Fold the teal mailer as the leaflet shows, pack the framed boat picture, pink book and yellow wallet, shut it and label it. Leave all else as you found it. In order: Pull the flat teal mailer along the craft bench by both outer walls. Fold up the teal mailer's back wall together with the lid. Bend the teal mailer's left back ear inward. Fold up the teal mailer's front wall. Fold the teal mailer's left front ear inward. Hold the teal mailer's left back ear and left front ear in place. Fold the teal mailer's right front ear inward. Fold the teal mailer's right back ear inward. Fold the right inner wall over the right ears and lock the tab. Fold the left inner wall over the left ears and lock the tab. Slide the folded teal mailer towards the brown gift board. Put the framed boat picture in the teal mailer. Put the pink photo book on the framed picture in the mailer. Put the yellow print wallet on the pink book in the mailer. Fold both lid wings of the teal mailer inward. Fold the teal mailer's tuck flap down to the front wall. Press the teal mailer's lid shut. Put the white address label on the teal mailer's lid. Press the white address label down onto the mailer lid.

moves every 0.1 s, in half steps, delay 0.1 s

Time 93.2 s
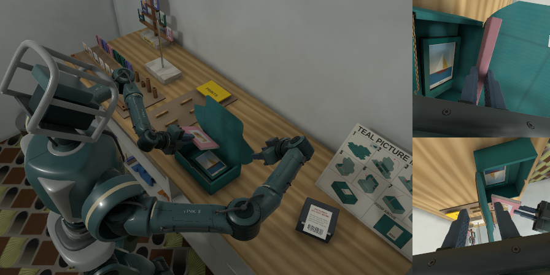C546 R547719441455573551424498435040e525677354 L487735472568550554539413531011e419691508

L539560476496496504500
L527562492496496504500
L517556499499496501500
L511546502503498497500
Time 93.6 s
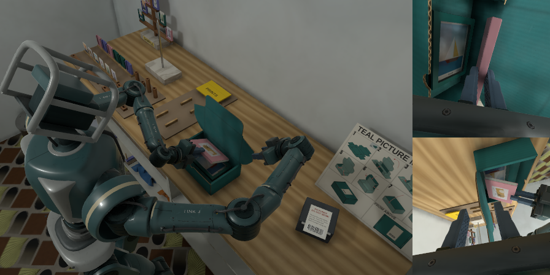C546 R547718441455573551424498435040e525677354 L496746465566551555539414533011e427699500

L509538505504500496514
L506522505500500497500
L503508503496500504500
L503500503493500507500e499486507
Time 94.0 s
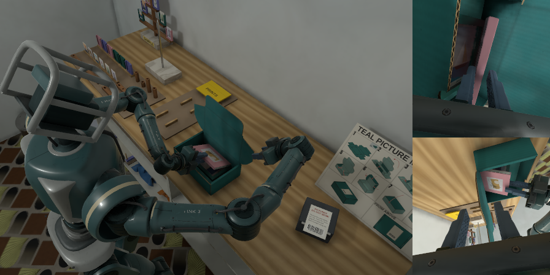C546 R547718441455573551424498435040e525677354 L498754465566549556537413532024e428703497

L503502506491500510516e498484509
L503504503486500515500
L503506503485500519500
L503510503483500522500
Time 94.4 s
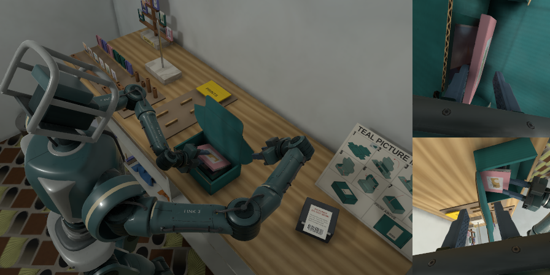C546 R547718441455573551424498435040e525677354 L499754466562558553544419538042e427701499

L503512503480500525514
L504514504477500525500
L503516503477500525500
L503516503478500524500
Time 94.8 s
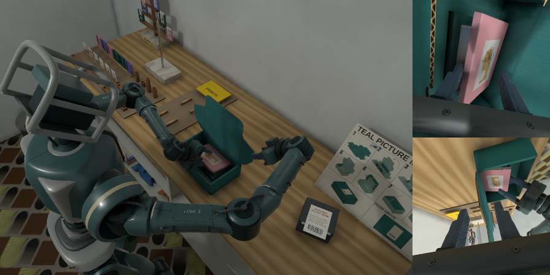C546 R547718441455573551424498435040e525677354 L500757467550575543557434549056e426700500

L504516504480502525514
L504514504480502522500
L504512501482500519500
L503510503484500518500
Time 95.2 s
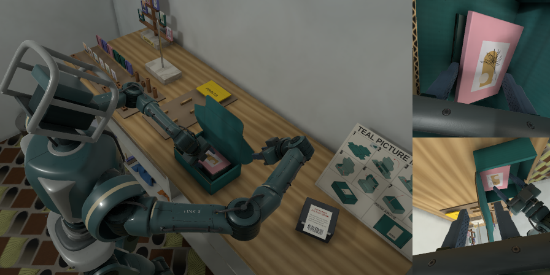C546 R547718441455573551424498435040e525677354 L500760467536588530567453557070e426700501

L504510501484500518500
L503506503489500512500
hold
hold
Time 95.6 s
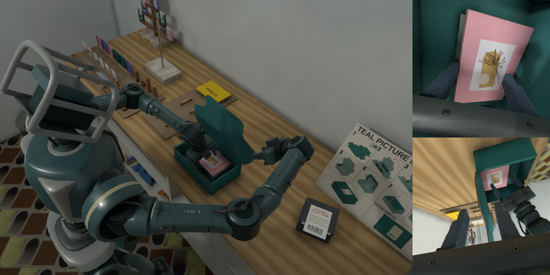C546 R547718441455573551424498435040e525677354 L501762468525595520572468561070e426701500

L500500500
hold
L499492499
L496476496
L491454495501500499500
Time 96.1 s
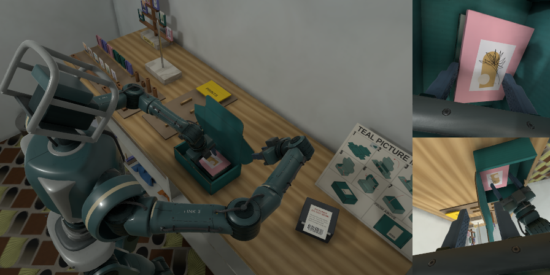C546 R547718441455573551424498435040e525677354 L501761468525595520572468561070e426701500

L487432494506500497500e501458511
L480416498511500488500
L469412510521500474500
L456426533528500466500
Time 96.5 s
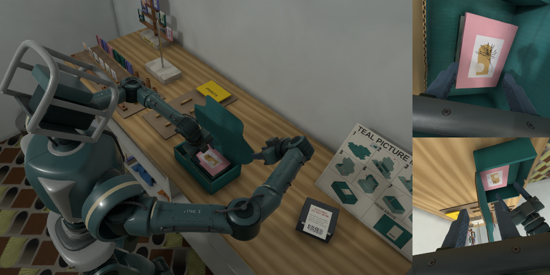C546 R547718441455573551424498435040e525677354 L498748467529593524571463560070e426693503

L446448562527500470500
L439470585520498478500
L435486598514498485500
L432492604512500487500e383488553
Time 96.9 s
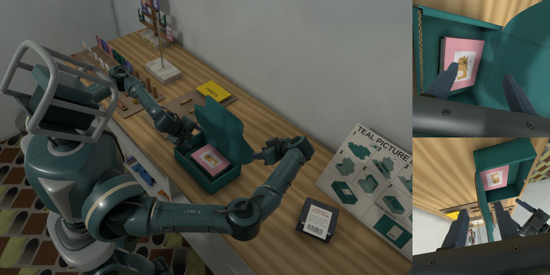C546 R547718441455573551424498435040e525677354 L488736478547579540560438551070e412688513

L431492605512500487500
L435492603511500488500
L448496604511500488500
L465502606514500485503
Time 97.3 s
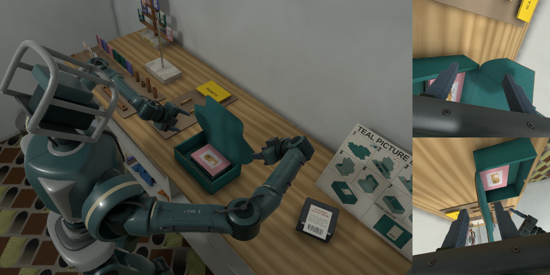C546 R547718441455573551424498435040e525677354 L473734500554570546553429546070e386686523

L482506608515500484500
L502510610516498482500
L523516611516498482500e474508498
L539520612518500481500
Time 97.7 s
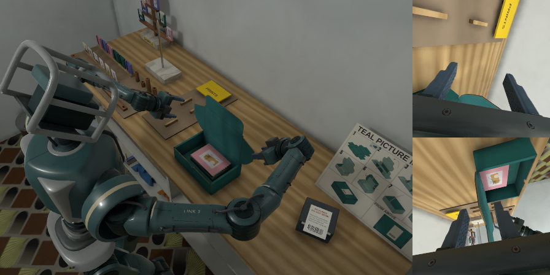C546 R547718441455573551424498435040e525677354 L469735523562558553544419538073e367689523

L549520612517500478500
L553522611517498478500
L553522611517498478500
L554522609517500478500
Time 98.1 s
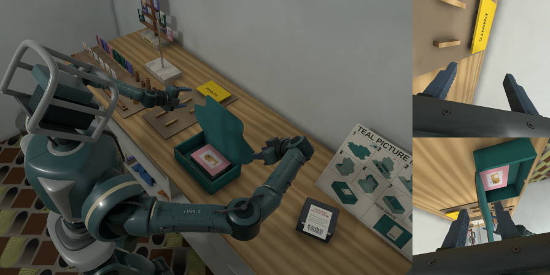C546 R547718441455573551424498435040e525677354 L478740547569542559532409527073e369693523

L553522611517500478500e556548489
L544518589513500482500
L523510546
L509502511
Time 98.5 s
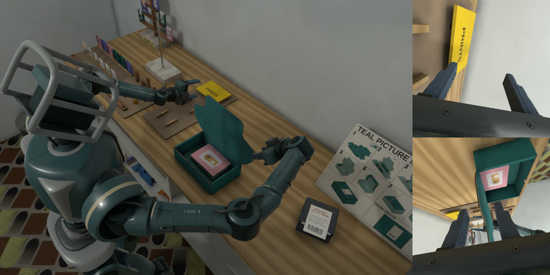C546 R547718441455573551424498435040e525677354 L488745569574524563519403515073e379703521

L503498500501498499500
hold
hold
L515524511
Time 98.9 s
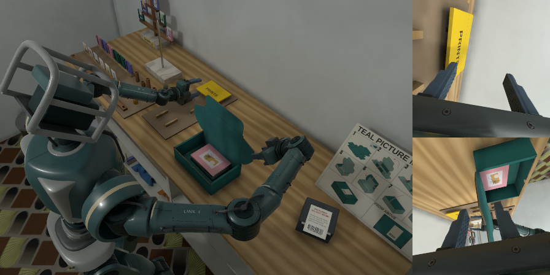C546 R547718441455573551424498435040e525677354 L489745571574523564517403514073e381704520

L526548521
L528558520
L519548515
L509536508
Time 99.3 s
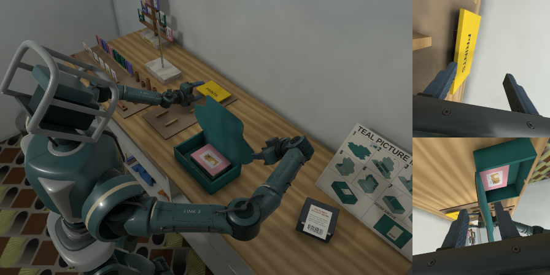C546 R547718441455573551424498435040e525677354 L494753574574522564517403514073e388710518

L503528503
L501516501
hold
hold
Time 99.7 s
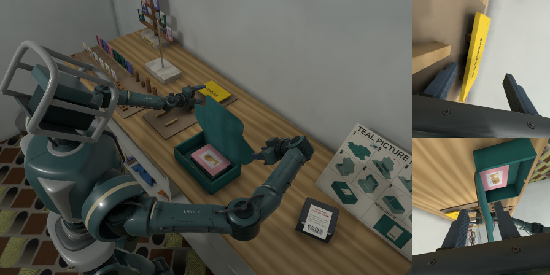C546 R547718441455573551424498435040e525677354 L495758575574522564517402514072e391714515

hold
L500500500
L500494500
L503494503
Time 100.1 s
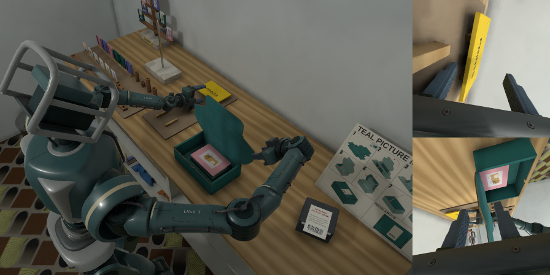C546 R547718441455573551424498435040e525677354 L495758575574522564517402514073e391714515

L507494507
L515498511
L519500518
L525500520
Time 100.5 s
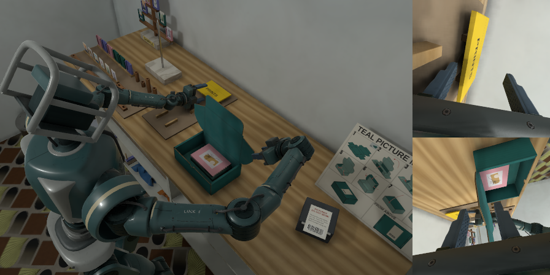C546 R547718441455573551424498435040e525677354 L497757577574522564517403514073e393714515

L522500520
L513500512
L504500504500500500460
L500500500500500500460
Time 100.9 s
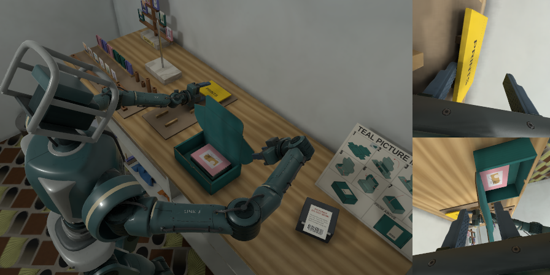C546 R547718441455573551424498435040e525677354 L501757580574522564517403514073e400715512

L500500500500500500460
L500500500500500500460
L500500500500500500460
L500500500500500500461
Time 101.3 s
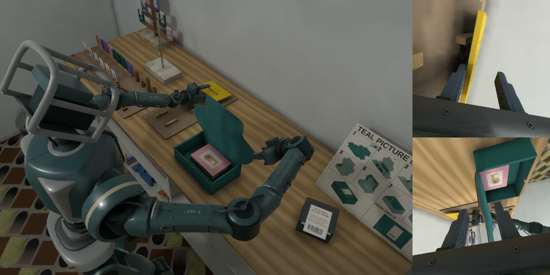C546 R547718441455573551424498435040e525677354 L501757580574522564517403514041e400715512

hold
hold
hold
hold
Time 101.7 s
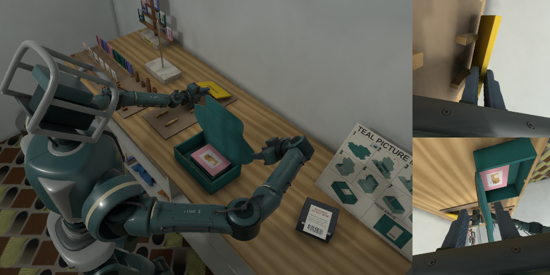C546 R547718441455573551424498435040e525677354 L501757580574522564517403515008e400715512

L500494500
L499474499499500501500
L496454496496500504500
L491448489491500510500e476420538
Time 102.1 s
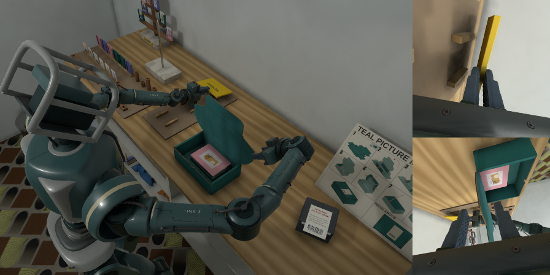C546 R547718441455573551424498435040e525677354 L501754580574524563518403515007e399713513

L484456482485500516500e478402536
L478460480482500519500
L477468481484500518500
L487482491491500510500
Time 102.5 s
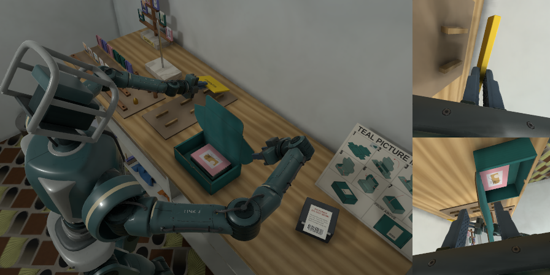C546 R547718441455573551424498435040e525677354 L497745576570538560529408525007e394695520

L497496497
hold
hold
L473488459495500506500
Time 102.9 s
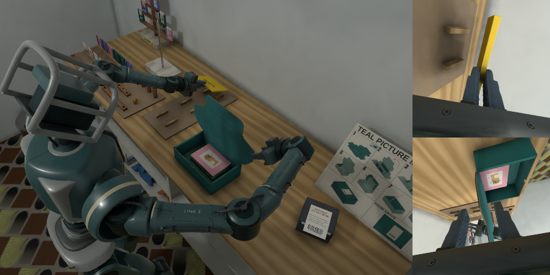C546 R547718441455573551424498435040e525677354 L496744576569542559532409528007e393689521

L444480416489498512500
L429474397487498515500
L430478396486498515500e438446506
L432478397485498516500
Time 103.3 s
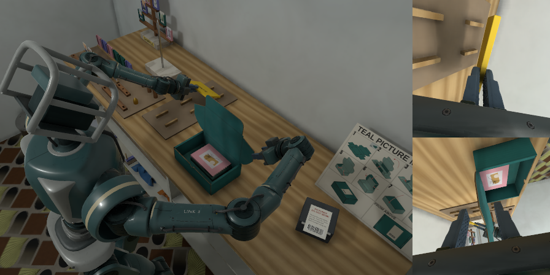C546 R547718441455573551424498435040e525677354 L484740559564552556539415535007e383681523

L432478397485498516500
L430476398486498515500
L432478397487498515500
L437478397488498513500e466474496
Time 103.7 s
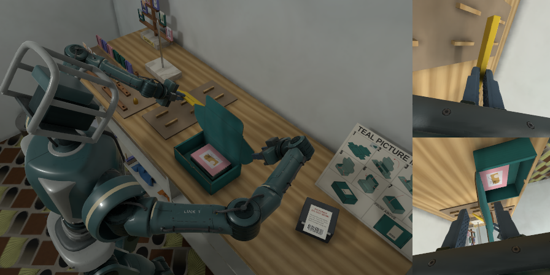C546 R547718441455573551424498435040e525677354 L470735538557564551547424544008e371673523

L447480398489500512500e483474495
L469482398492500509500
L490488399
L517492399501500499500
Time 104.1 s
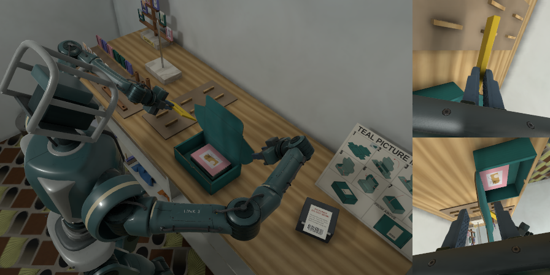C546 R547718441455573551424498435040e525677354 L461731516551572547553431549007e368668522

L537498401505502494500
L558500401508502488500e631496481
L571502402509504487500e640502468
L578504403512504487500e644514455
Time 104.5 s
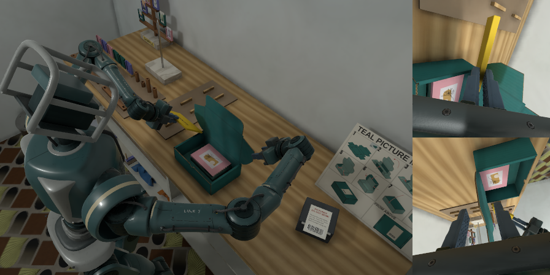C546 R547718441455573551424498435040e525677354 L469730495555567550550426545007e388667521

L576506405512504487500e635520444
L572510409512504484500e622524435
L564516418512502484500e606532429
L549532434512502487500
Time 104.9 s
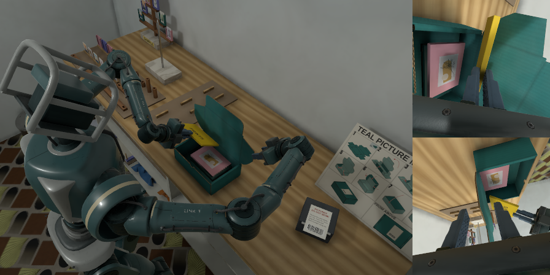C546 R547718441455573551424498435040e525677354 L485732476563556554542417537007e417670509

L536546449512502487500
L528556461511500485500
L525560466511500485500
L520554478511500488500
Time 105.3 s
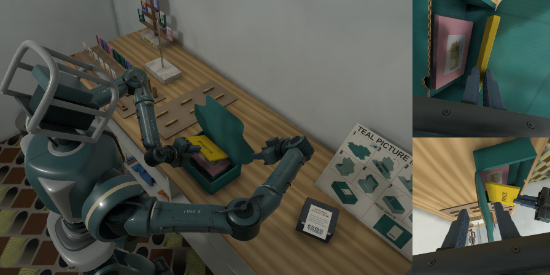C546 R547718441455573551424498435040e525677354 L493742465568544558533410529007e432681497

L515546492508500491500
L511540502505500494500e511524483
L510534507504500496515
L507520507500500500500
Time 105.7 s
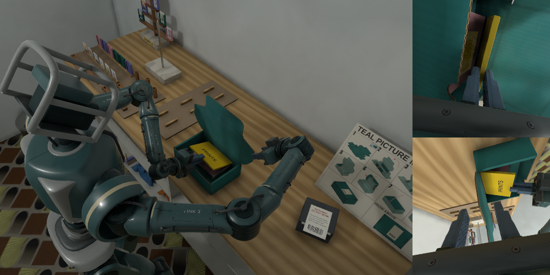C546 R547718441455573551424498435040e525677354 L496752464571537561528407524007e437690490

L504506504496500504500
L502508504493502510500
L502510504489502515521
L503510506485500519500
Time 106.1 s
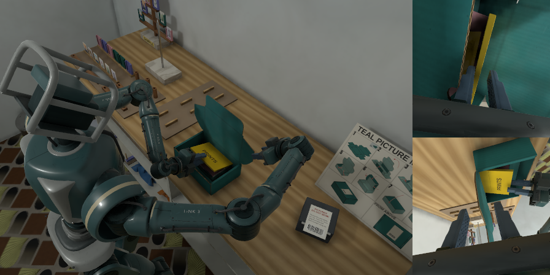C546 R547718441455573551424498435040e525677354 L498752464570541559531409527025e437690491

L503514506481500526500
L502518504477500531500
L504514504474500531515e484484521
L506510505473500530500e484480521
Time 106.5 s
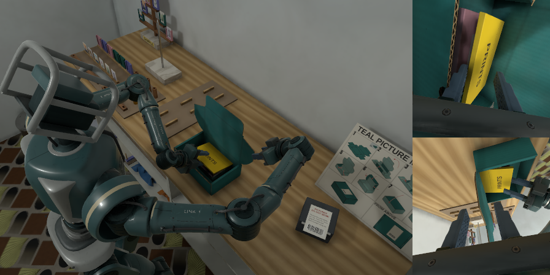C546 R547718441455573551424498435040e525677354 L498755465559562551547422540046e433687495

L506514505472502531500
L506514505473502532500
L506510505474500531514
L506508503476500527500
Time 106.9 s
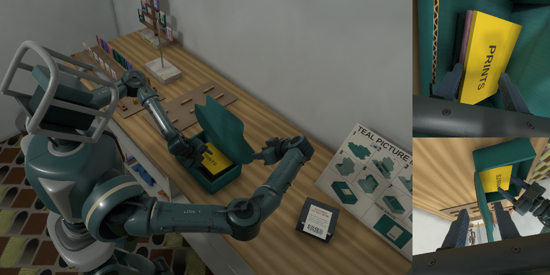C546 R547718441455573551424498435040e525677354 L499758466542583536563444554060e430684499

L506506503480500522500
L504504504482500519500
L503502503485500516500
L501500501491500510500
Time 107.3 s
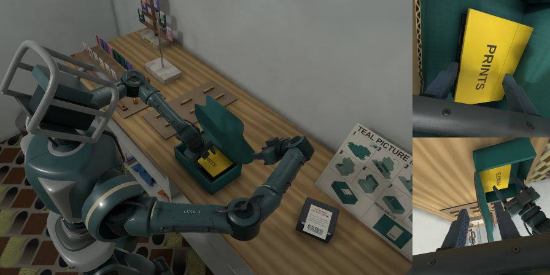C546 R547718441455573551424498435040e525677354 L500759467528593523571464561070e430685500

hold
L500500500
hold
L500498500
L496486499
L493466496
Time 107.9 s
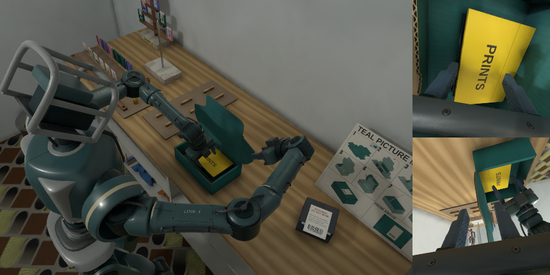C546 R547718441455573551424498435040e525677354 L500759467525595521572468562070e430686500

L490444493503500497500
L487428496505500494500e489448509
Re500498500 L480426504516500482500e479442516
L471430520523500472500
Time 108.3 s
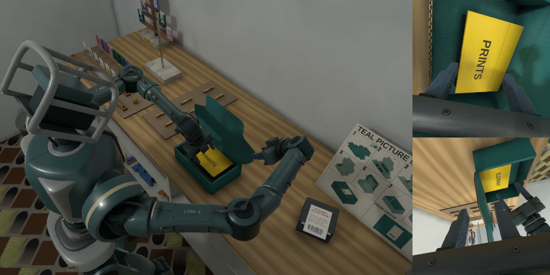C546 R547718441455573551424498435040e525677354 L498748466527594522571465561070e428679501

L458442537514502472500
L447456558496504480500
L440464572480506490500
L434468581471508496500e359500569
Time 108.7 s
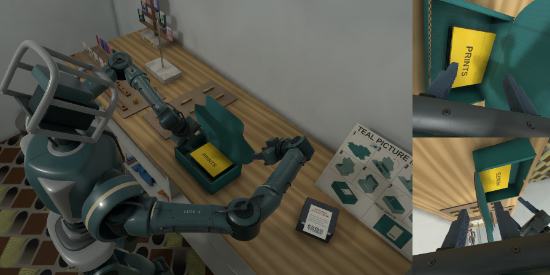C546 R547718441455573551424498435040e525677354 L490736473543585529564448557070e416671510

L432470584469508499500e350502555
L434470584466508499470e352510538
L447470582463510499500e372518521
L464470581460510499500e406520508
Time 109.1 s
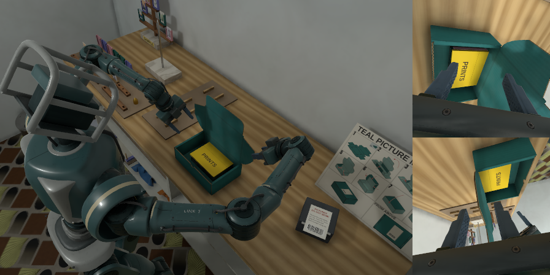C546 R547718441455573551424498435040e525677354 L476729490547588507566460563070e385672522

L496470578455512499500
L527470574449514499500
L547472564448514498500
L553476554452514496500
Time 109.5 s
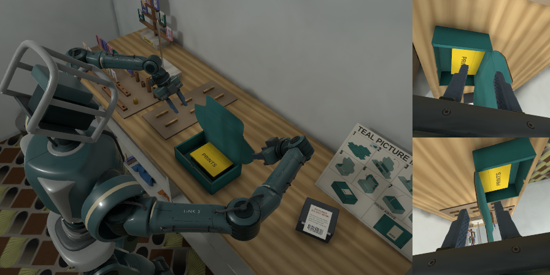C546 R547718441455573551424498435040e525677354 L474722507546585474571482568040e374677524

L547478543462510497500
L527488524480506498500
L507496507493502499500
hold
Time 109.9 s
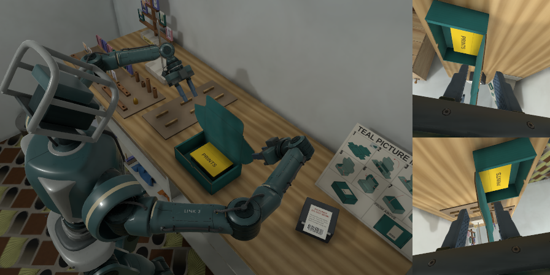C546 R547718441455573551424498435040e525677354 L483718516544573449576499565040e387682523

hold
R491520516 L514520488501496501500
R479540532 L526540475500492503500e513508498
R472550539 L533550467499492501500e517514496
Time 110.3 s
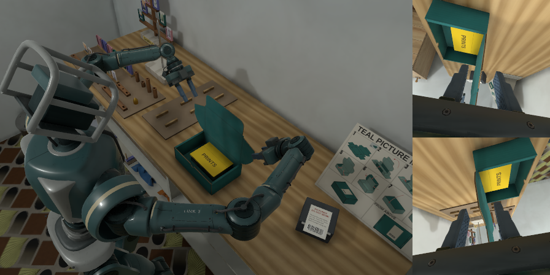C546 R546719442455573551424498436040e525678354 L484719515545573449576499565040e387683523

R475546537501500499494 L531546469499492501494e520514496
R479538529 L526538472499492501500e517514496
R485528522 L518528481499494501500e508510497
R491514513500500500494 L509514490500498500494
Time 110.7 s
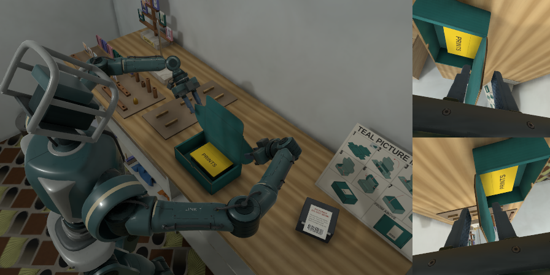C546 R541729450455573551424499435034e525681358 L490729508547573451572501569034e391686522

R496506504 L504506496500500500500
R500500500500500500494 L500500500500500500494
R501500499
R501500499500500500494 L500500500500500500494
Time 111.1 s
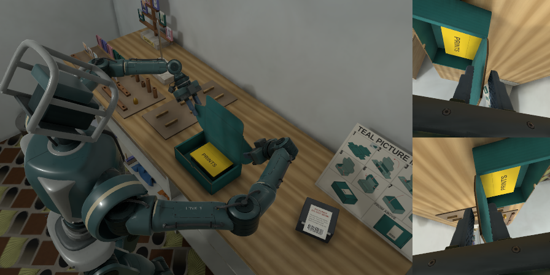C546 R539731451455573551424499435022e525682359 L492731507547573451571501570022e392686522

hold
R500500500500500500494 L500500500500500500494
hold
R500500500500500500497 L500500500500500500497
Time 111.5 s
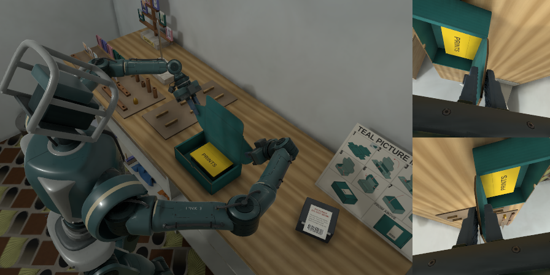C546 R540731451455573551424499435010e525682359 L492731507547573451571501570010e392686522

hold
R500500500500500500497 L500500500500500500497
hold
hold
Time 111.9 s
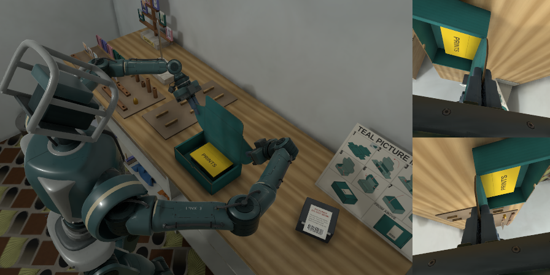C546 R539731451455573551424499435003e525682359 L492731507547573451571501570003e392686522

R501500501500500500504
hold
L500500500500500500504
R500500500
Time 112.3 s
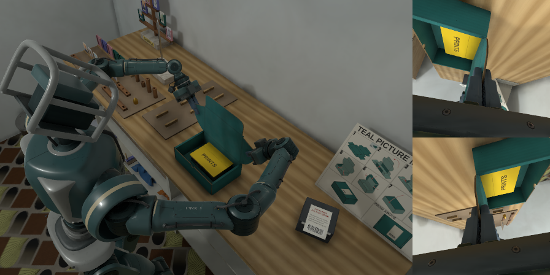C546 R539731451455573551424499435002e525682360 L491731507547573451571501570002e392686522

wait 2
R491502495504528496500 L494502492504474496500
R481502488510554492500e491482400 L485502484507450490500
R474502484510560492500 L481504477506444487500
R478504488510554495500 L486504479505448488500
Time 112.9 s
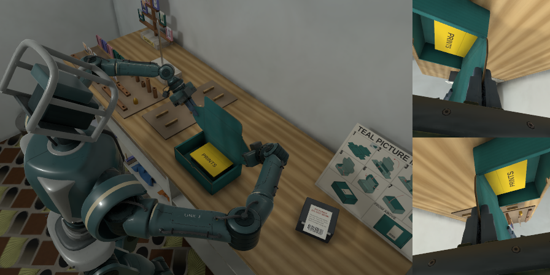C546 R537731450472573563411504455002e525680349 L489731505560572466553496585002e384685523

R483504492508548497500 L491504483502454491500
R486502495507540498500e489466471 L494504486501462493500
R487502496506534500500e492460488 L495504487500466494500e493508496
R487502499504534501500e494466495 L497504489498468496500e497528500
